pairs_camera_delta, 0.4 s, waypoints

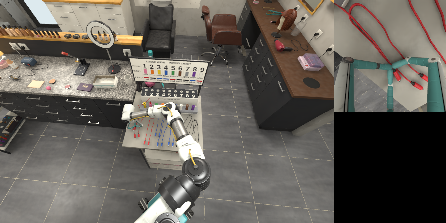R -285 143 1311, 0 54 84, 21 83 -52, 1, tips 0 0 167, 9 6 166, -7 4 166. Base. Head -42 57. Camera 2044, 0 -53 -85

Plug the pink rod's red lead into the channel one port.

position x=+4 y=-22 z=-28 rotation rx=+3.3 ry=-0.4 rz=-0.7 grip=+1 thumb thumb_x=+0 thumb_y=+11 thumb_z=-7 index index_x=-13 index_y=-9 index_z=-7 middle middle_x=+11 middle_y=-6 middle_z=-7 | base forward=+0 left=+0 turn_left=+0.0 | head pan=+0.1 tilt=+0.0
